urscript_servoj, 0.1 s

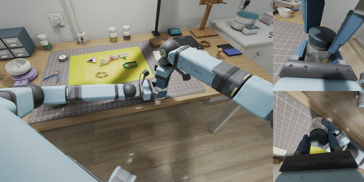R joints 74 -12 -88 57 -106 86 -20, 604 184 106, 1 0 -100, -100 2 -1, 53. L joints 27 46 -57 98 18 7 -150, 605 184 53, 67 -74 -9, -74 -67 0, 63. Torso joints 267. Camera 134 42 575, 56 35 -75, 53 -85 0
servoj([1.2943, -0.2025, -1.5361, 0.9963, -1.8529, 1.4972, -0.3483]) # right
rq_move(112) # right
servoj([0.4796, 0.7988, -1.0004, 1.7188, 0.3146, 0.1228, -2.6232]) # left
rq_move(85) # left
set_torso([0.267])

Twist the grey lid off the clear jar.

servoj([1.3119, -0.2010, -1.5652, 0.9974, -1.8195, 1.4776, -0.7887]) # right
rq_move(139) # right
servoj([0.4830, 0.7990, -1.0039, 1.7180, 0.3146, 0.1226, -2.6217]) # left
rq_move(112) # left
